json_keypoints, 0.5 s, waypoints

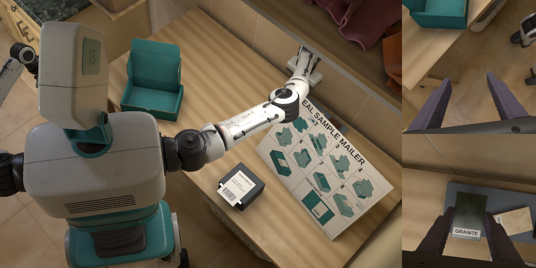R 421 -725 72, 8 -12 -99, -83 -56 0, 52. L 495 128 122, -5 -42 -91, -99 12 0, 62. Base. Camera -463 -167 1430, 48 -10 -87, -16 -99 2
{"right": {"points": [412.1, -711.3, 191.1, 451.1, -705.4, 72.3, 391.6, -745.1, 72.3]}, "left": {"points": [501.1, 178.2, 230.6, 454.4, 132.9, 121.8, 535.6, 122.7, 122.0]}, "base": [0.0, 0.0, 0.000]}

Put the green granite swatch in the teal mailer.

{"right": {"points": [393.1, -518.2, 214.7, 426.3, -501.5, 96.0, 387.0, -554.0, 95.7]}, "left": {"points": [500.6, 178.7, 230.7, 454.1, 133.3, 121.9, 535.3, 123.3, 122.1]}}
